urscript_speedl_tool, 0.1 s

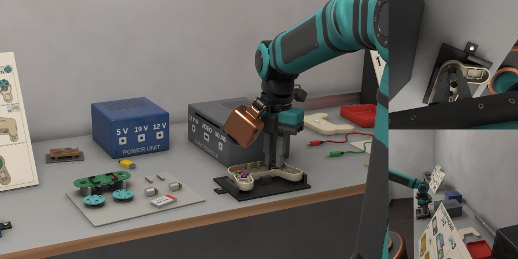R 178 498 1276, 0 100 0, 86 0 -52, 15. Camera 542, 0 32 95, 100 -1 0

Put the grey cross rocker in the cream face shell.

speedl(in_tool([0.001, 0.001, 0.019, 0.00, 0.00, 0.00]), a=5)
rq_move(225)
